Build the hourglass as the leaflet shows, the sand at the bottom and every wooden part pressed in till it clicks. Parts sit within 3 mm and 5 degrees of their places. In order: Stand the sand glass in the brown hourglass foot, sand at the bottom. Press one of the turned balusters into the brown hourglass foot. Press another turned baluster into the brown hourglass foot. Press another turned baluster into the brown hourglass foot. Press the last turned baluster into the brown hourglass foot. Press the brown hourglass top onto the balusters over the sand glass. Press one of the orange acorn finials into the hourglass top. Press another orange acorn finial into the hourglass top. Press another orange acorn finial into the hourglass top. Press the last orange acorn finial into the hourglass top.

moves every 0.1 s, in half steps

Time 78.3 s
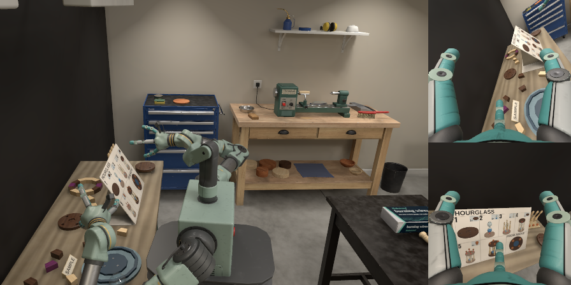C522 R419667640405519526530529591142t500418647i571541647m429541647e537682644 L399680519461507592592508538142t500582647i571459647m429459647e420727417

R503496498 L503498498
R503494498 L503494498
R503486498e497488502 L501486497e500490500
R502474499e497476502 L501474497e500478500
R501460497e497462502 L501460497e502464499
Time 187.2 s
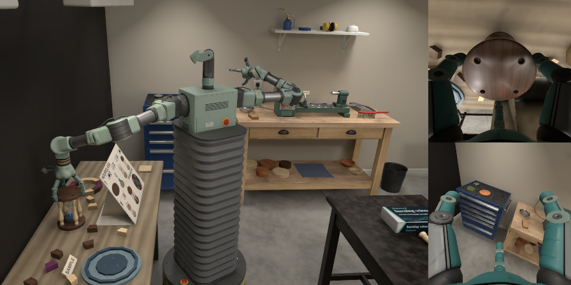C522 R553618857462519591590529531142t500418647i571541647m429541647e629633767 L336722609500600500442501581120t500568647i559465647m443465647e403640606

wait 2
L502496500t500464500i452528493m547528492
Lt500487502i483510502m517510502
L504498500t500501500i501500500m499500500
Lt500501500i502498500m498498500
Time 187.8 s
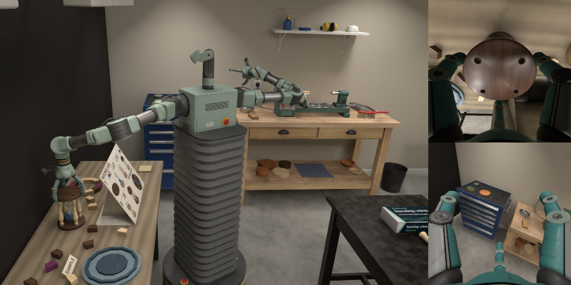C522 R553618857462519591590529531142t500418647i571541647m429541647e629633767 L336722609500600500442500581124t500571647i561465647m441465647e402640606

L502498500t500502500i503498500m498498500
L502496500t500503500i503498501m497498501
L502484500t500509499i507496500m493496500
L502472500t500506500i504498500m495498500
L502466500t500503500i501499500
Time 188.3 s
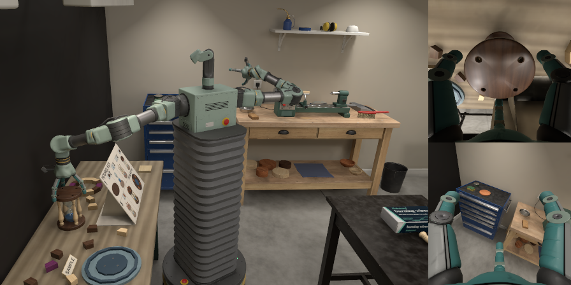C522 R553618857462519591590529531142t500418647i571541647m429541647e629633767 L336720609500600500442500581140t500579646i568461647m434460647e403639606

L502470500i499501500m499501500
L502480500t500498500
Lt500499500
hold
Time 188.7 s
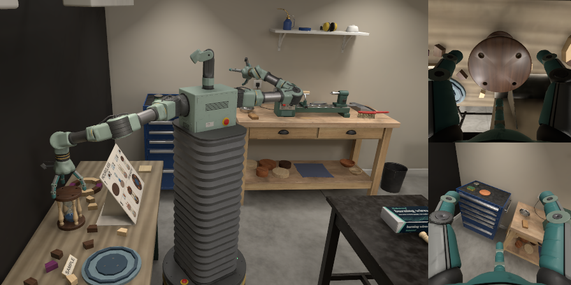C522 R553618857462519591590529531142t500418647i571541647m429541647e629633767 L336716609500600500442500581138t500577647i567462647m433461647e403637605

hold
L500484512498504504500t500492500i493504500m506504500
L500470528496510510500t500488500i490506500m509506500
L500446552494518516500t500489500i490506500m509505500e526482486
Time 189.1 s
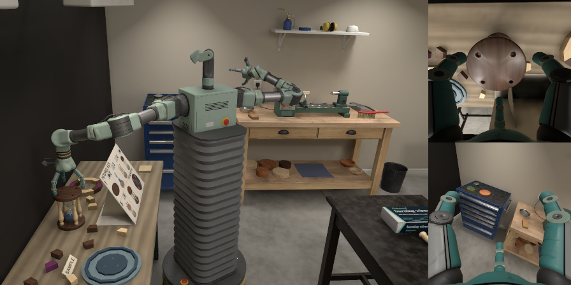C522 R553618857463519591590529531142t500418647i571541647m429541647e629633767 L336713612497600498445500583121t500568647i559466647m440466647e404635605

L500430572492522520500t500493500i491505500m509505500e528476486
L498418584488526524500t500495500i490506500m509505500e524472488
L498414592486530526500t500496500i490506500m509505500e514468494
L496418594484532524500t500495500i490506500m509505500e504466500
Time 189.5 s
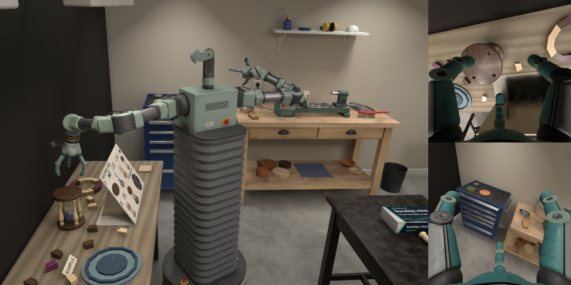C522 R553618857463519591590529531142t500418647i571541647m429541647e629633767 L335698627481598493460499592100t500561647i548472647m450471647e409631602

L496426598486532522500t500493500i490506500m509505500e492470506
L496444604486534518500t500492500i490506500m509505500e476480514
L496458608486536516500t500491500i490506500m510506500e462486522
L494480612488538514500t500492500i490505500m510506500
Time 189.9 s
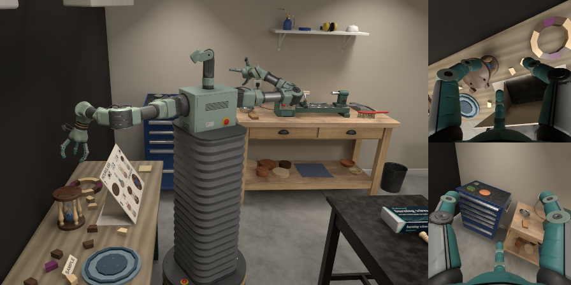C522 R553618858463519591590529531142t500418647i571541647m429541647e629633767 L334689646468594489480505598077t500552647i537479647m461477647e405626605

L494496614490540510500t500492500i495502500m510506500
L496514616490540506500t500489500i496502500m505503500
L496526616492542504500t500488500m504502500
L496538614492542502500t500496499i492505498m507504498e432520550
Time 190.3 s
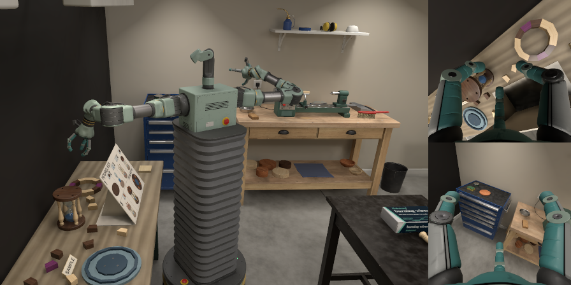C522 R553618858462519591590529531142t500418647i571541647m429541647e629633767 L333691664462592492502510599062t500541647i532481647m467481647e394626612

L498548612494542500500t500484495i477513491m523513491
L502556610494540498500t500496499i496503499m505503499
L506560608494540496500t500499501i506497502m494497502
L514564604494538494500m487493504
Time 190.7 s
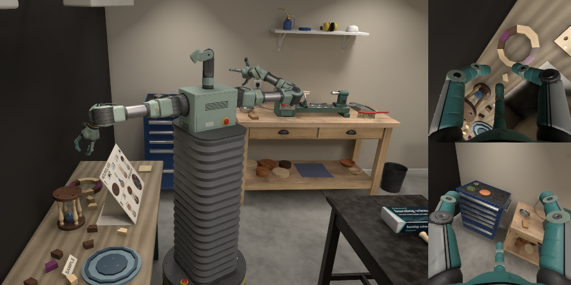C522 R553618858463519591590529531142t500418647i571541647m429541647e629633767 L333702687462592498530514594047t500535646i526485646m474485646e382630623

L520564602494538492500
L528568598494536490500m497498500
L536570594492536488500
L544572590492534484500
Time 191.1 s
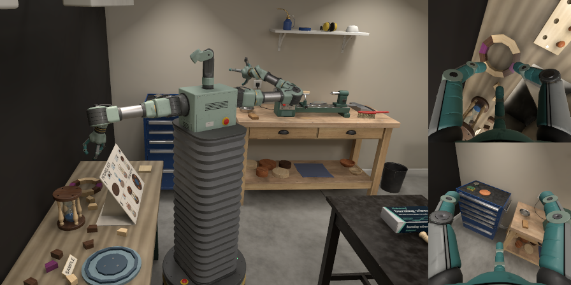C522 R553618858463519591590529531142t500418647i571541647m429541647e629633767 L338715705468595502551516584055t500536647i531482647m469482647e371636637

L550574584492532480500
L558574580494530478500
L562576574494528476500
L566574572494526476500
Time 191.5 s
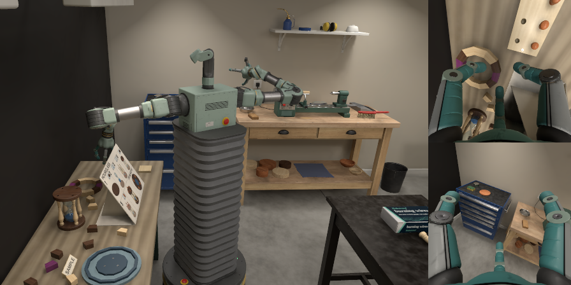C522 R553618858463519591590529531142t500418647i571541647m429541647e629633767 L348729720482598502568511572055t500536647i531482647m469482646e365643652

L566576570494526474500e478542588
L566574566496526474500
L558568560496524478500
L544558544498516484500
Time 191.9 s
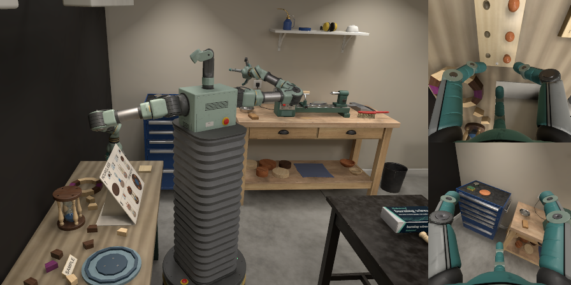C522 R553618858462519591590529531142t500418647i571541647m429541647e629633766 L360743732497600500580503561055t500536647i531482647m469482646e361651667

L526546524500510490500
L512528508
hold
hold
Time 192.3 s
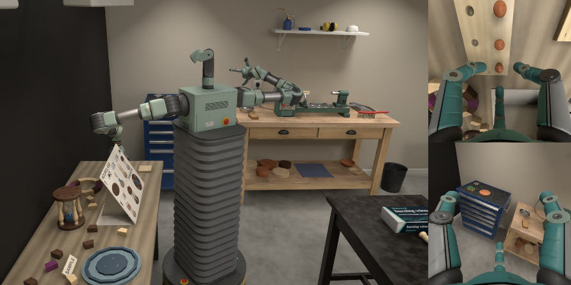C522 R553618858462519591590529531142t500418647i571541647m429541647e629633766 L362748734500600500581500558055t500536647i531482647m469482646e361655672

hold
hold
hold
hold
L500496496
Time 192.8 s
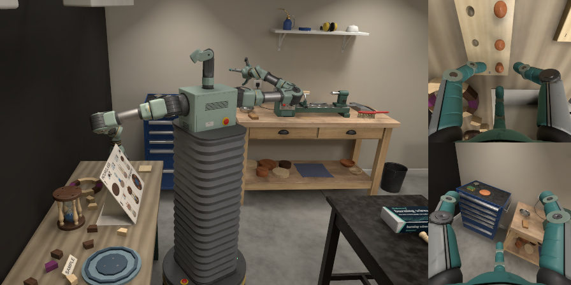C522 R553618858462519591590529531142t500418647i571541647m429541647e629633766 L362748734500600500581500558055t500536647i531482647m469482646e361655672

hold
hold
L500498498
hold
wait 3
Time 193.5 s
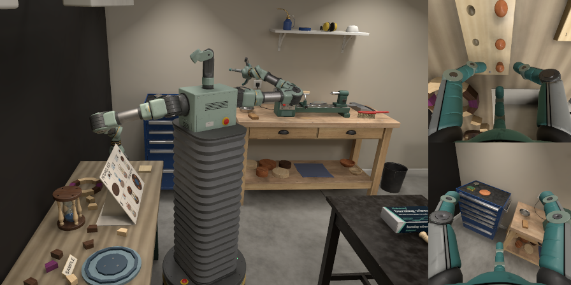C522 R553618858462519591590529531142t500418647i571541647m429541647e629633766 L362748734500600500581500558055t500536647i531482647m469482646e361655672

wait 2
L502512498t500492500i492504500m507504500
L502526500t500488500i489506500m510506500
L502536500t500488500i489506500m510506500
L502534500t500488500i489507500m510506500
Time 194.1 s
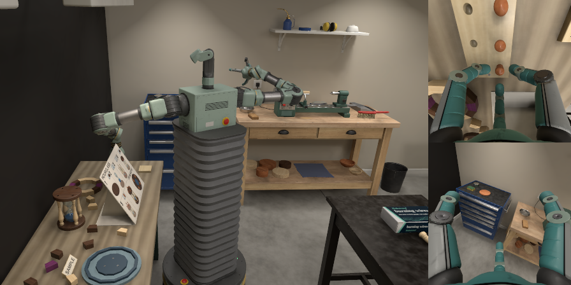C522 R553618858462519591590529531142t500418647i571541647m429541647e629633766 L362752734500600500581500558036t500526647i522487647m477487647e362657673

L500522500t500489500i493504500m511506500
Lt500495500i495503500m505502500
L500500498t500495500i496502500m505503500
Lt500495498i492505497m506504497
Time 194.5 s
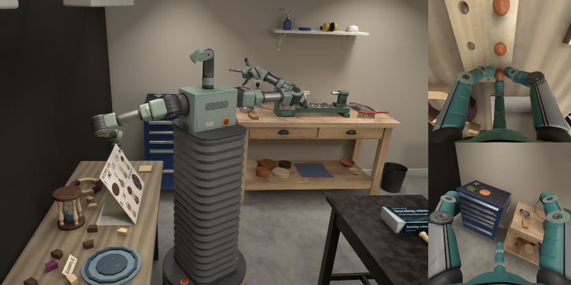C522 R553618858462519591590529531142t500418647i571541647m429541647e629633766 L362755734500600500581500558019t500517647i515491647m485491647e362659674

Lt500486494i482510490m516510491
Lt500481489i475514483m524514484
Lt500485492i480511487m520511488
Lt500487493i483510489m517509490
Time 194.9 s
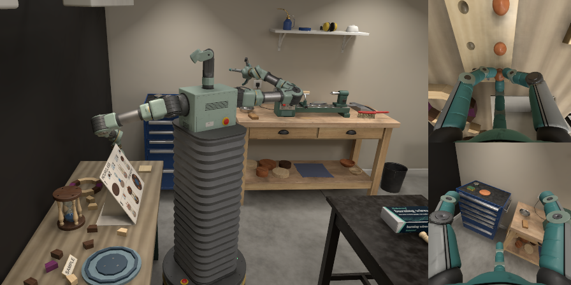C522 R553618858462519591590529531142t500418647i571541647m429541647e629633766 L362755734500600500581500558013t500514646i512493646m487493646e362659674

Lt500489494i485509490m515508491
Lt500490495i485509491
Lm514507492
Li485508491
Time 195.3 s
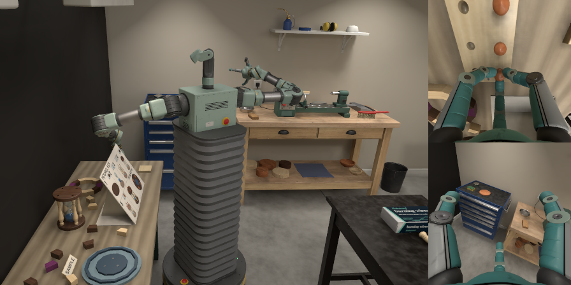C522 R553618858462519591590529531142t500418647i571541647m429541647e629633766 L362755734500600500581500558014t500514646i513493646m487493646e362659674

Lt500489494m515508491
hold
hold
L498482492t500488494i484509490m516508491
L492464480500498500500t500487493i482510489m517509489
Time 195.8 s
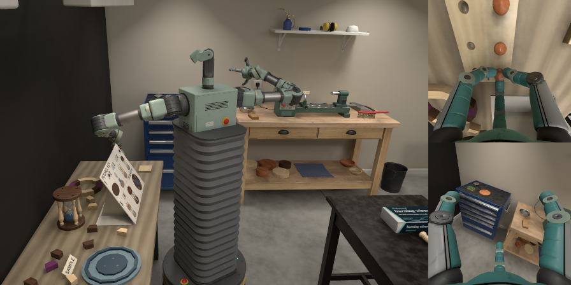C522 R553618858462519591590529531142t500418647i571541647m429541647e629633766 L362754734500600500581500558013t500514646i513493646m487493646e362658674

L478450452500494500500m518509489
L466448424500490500500
L454446400500488500500t500486493
L450446392500488500500i481510488
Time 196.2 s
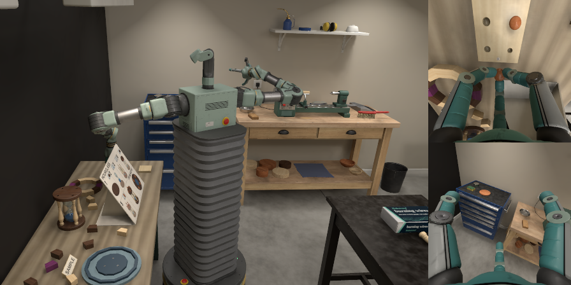C522 R553618858462519591590529531142t500418647i571541647m429541647e629633766 L356746722500600500578500562013t500514646i513493646m487493646e363651662

L452446388500488500500
L456446388500486500500
L460446386500486500500
L464446386500486500500
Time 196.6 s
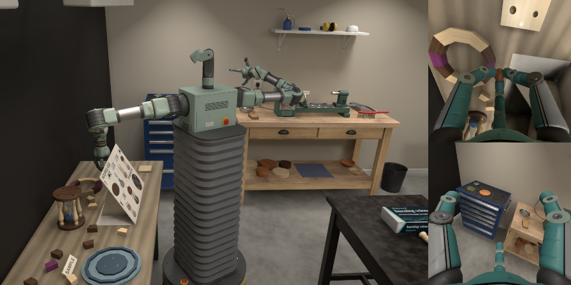C522 R553618858462519591590529531142t500418647i571541647m429541647e629633766 L349737705500600500573500568013t500514646i513493646m487493646e368641645

L468448382500488500500
L470448380500486500500
L472448380498486500500
L474448380498486500500e550464434
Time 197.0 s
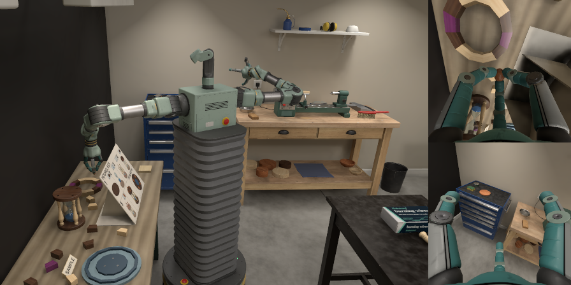C522 R553618858462519591590529531142t500418647i571541647m429541647e629633767 L342727681500600500567500575013t500514646i513493646m487493646e376632630

L476450380500486500500
L478452380500486500500
L480454378500488500500
L480456376500488500500
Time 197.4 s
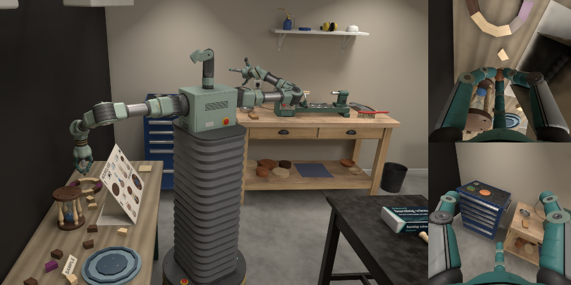C522 R553618858462519591590529531142t500418647i571541647m429541647e629633767 L338719659500600500560500580013t500514646i513493646m487493646e385626620

L480458374500486500500
L480462374498486500500e538482470
L482468374498486500500e530490476
L482474374498486500500e526496480
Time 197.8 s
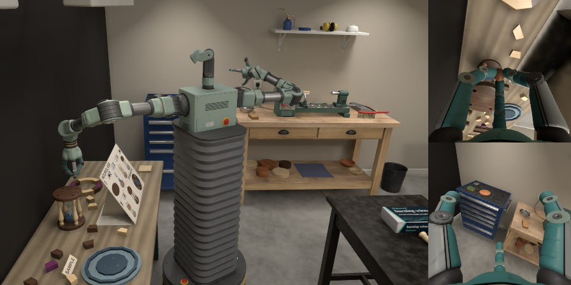C522 R553618858462519591590529531142t500418647i571541647m429541647e629633767 L334712637500600500553500585013t500514646i513493646m487493646e392622614

L484480370500486500500
L484486370500486500500
L486492374500486500500
L486496384498486500500
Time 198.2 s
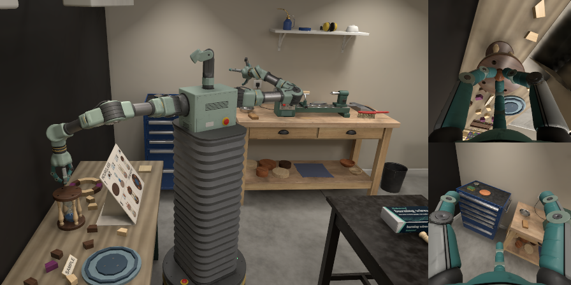C522 R553618858462519591590529531142t500418647i571541647m429541647e629633767 L331710616500600500546499589013t500514646i513493646m487493646e395623612

L490502408498490502500
L492506434
L496506466
hold
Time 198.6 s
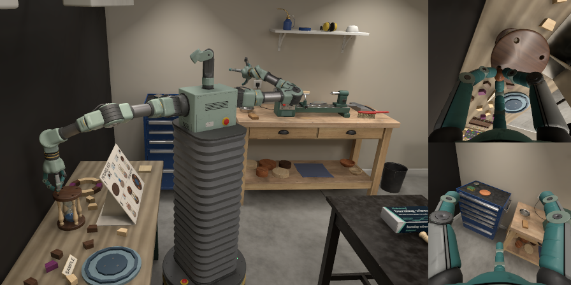C522 R553618857462519591590529531142t500418647i571541647m429541647e629633767 L329711600500600500541500591013t500514646i513493646m487493646e393626613

hold
hold
hold
hold
hold
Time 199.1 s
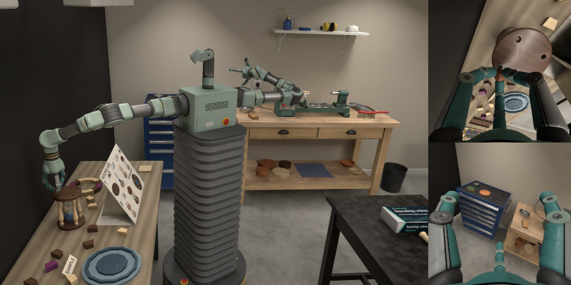C522 R553618857462519591590529531142t500418647i571541647m429541647e629633767 L328711600500600500541500591013t500514646i513493646m487493646e393626613

L504498500
hold
hold
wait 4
L502504502
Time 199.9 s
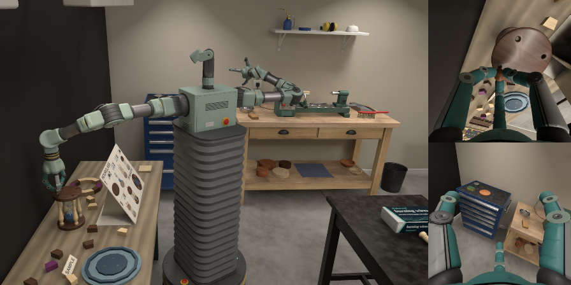C522 R553618857462519591590529531142t500418647i571541647m429541647e629633767 L329711600500600500541500591013t500514646i513493646m487493646e393626613

L500512504502500500500
L500518504
L500516502
hold
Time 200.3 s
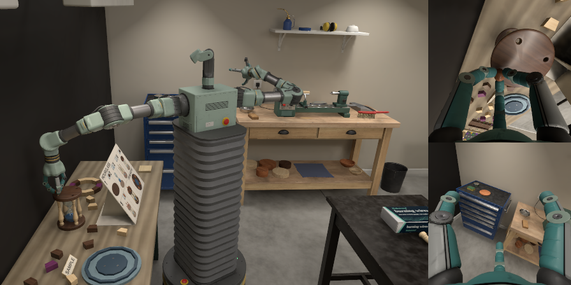C522 R553618857462519591590529531142t500418647i571541647m429541647e629633767 L329714600500600501541500591013t500514646i513493646m487492646e392628614

L502502500
hold
hold
L502508500t500484491i477512485m522511486
L502518500t500475484i468517474m531517475
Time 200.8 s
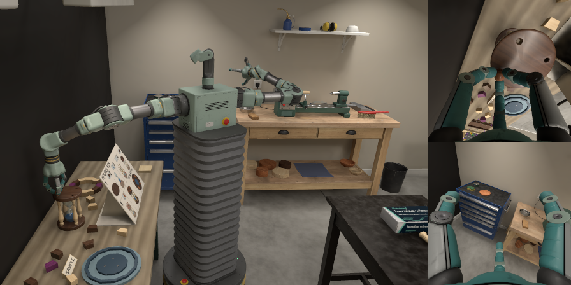C522 R553618857462519591590529531142t500418647i571541647m429541647e629633767 L329715600500600501541500591013t500514646i513493646m487493646e392628614

L502526500t500473483i466518471m533518472
L502532500t500473482i465519470m534519471
L500532500500500498500t500471480i464521467m535521468e492522504
L500530500t500470479i462522464m536522466e496520502
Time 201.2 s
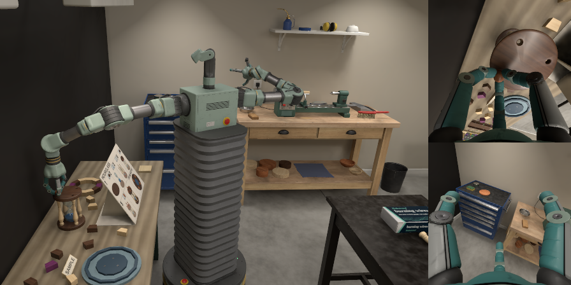C522 R555619858462519591590530531142t500418647i571541647m429541647e629633767 L329716600498600500541500591012t500512644i513493645m488492645e391630614

Lt500469477i461523461m538523463
Lt500468476i460523459m539523461
Li459524458m539523460
L500526498t500467475i459524457m540524459
L500516498
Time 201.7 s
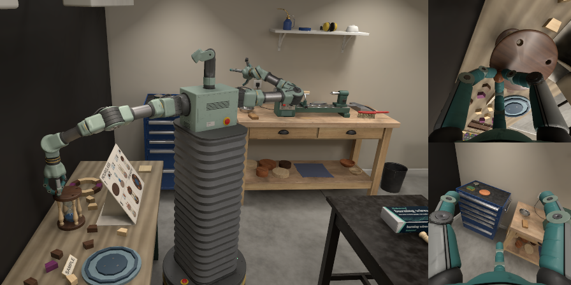C522 R554618858462519591590530531142t500418647i571541647m429541647e629633767 L329716600499600500541500591011t500512644i512493645m488492644e391631614

L500506498
L500500498
L502494498
hold
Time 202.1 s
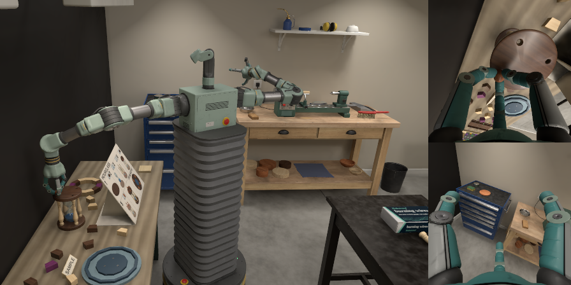C522 R553618858462519591590529531142t500418647i571541647m429541647e629633767 L329716600500600501541500591011t500512644i512493645m488493645e392629614

hold
hold
L502496500t500474482i466519471m533519472
Lt500490495i487508493m513507493
L502498500t500501500i501500500m500500501
